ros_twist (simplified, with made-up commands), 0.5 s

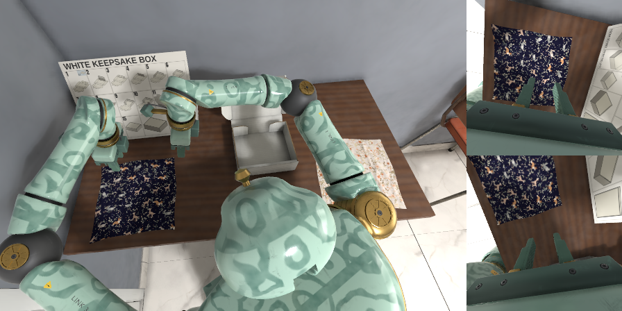R 566 11 184, 9 18 -98, 87 -49 -1, 36. L 643 190 165, 9 19 -98, 86 -51 -1, 36. Base. Camera 170 73 764, 43 -26 -87, -55 -83 -2

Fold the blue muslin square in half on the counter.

right_twist: {linear: {x: 0.000, y: 0.000, z: 0.000}, angular: {x: 0.00, y: 0.00, z: 0.00}}
right_gripper: {position: 0.036}
left_twist: {linear: {x: 0.000, y: 0.000, z: 0.000}, angular: {x: 0.00, y: 0.00, z: 0.00}}
left_gripper: {position: 0.036}
cmd_vel: {linear: {x: 0.064, y: -0.004}, angular: {z: 0.067}}
